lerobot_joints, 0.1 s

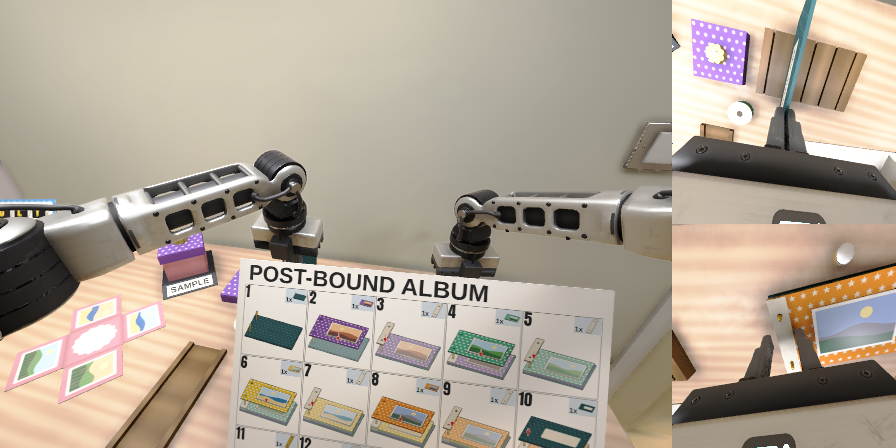R joints 97 39 -119 67 -74 70 31, 550 -301 844, 0 0 -100, -13 -99 0, 32. L joints 87 12 -84 68 -102 87 38, 560 31 929, 17 -2 -98, -30 -95 -3, 2. Torso joints 376. Base. Camera 130 -9 1275, 87 -8 -49, -9 -100 0
{"right_j1.pos": 96.5, "right_j2.pos": 38.5, "right_j3.pos": -118.9, "right_j4.pos": 66.5, "right_j5.pos": -74.5, "right_j6.pos": 69.6, "right_j7.pos": 31.2, "right_grip.pos": 29, "left_j1.pos": 87.2, "left_j2.pos": 11.6, "left_j3.pos": -84.3, "left_j4.pos": 67.6, "left_j5.pos": -102.1, "left_j6.pos": 87.0, "left_j7.pos": 38.0, "left_grip.pos": 2, "t1.pos": 376.4, "forward.pos": 0.0, "left.pos": 0.0, "turn_left.pos": 0.0}

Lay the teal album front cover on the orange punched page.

{"right_j1.pos": 102.0, "right_j2.pos": 41.7, "right_j3.pos": -118.8, "right_j4.pos": 75.9, "right_j5.pos": -77.5, "right_j6.pos": 69.9, "right_j7.pos": 34.3, "right_grip.pos": 29, "left_j1.pos": 88.3, "left_j2.pos": 11.6, "left_j3.pos": -83.8, "left_j4.pos": 67.8, "left_j5.pos": -101.4, "left_j6.pos": 88.0, "left_j7.pos": 38.1, "left_grip.pos": 0, "t1.pos": 376.5, "forward.pos": 0.0, "left.pos": 0.0, "turn_left.pos": 0.0}
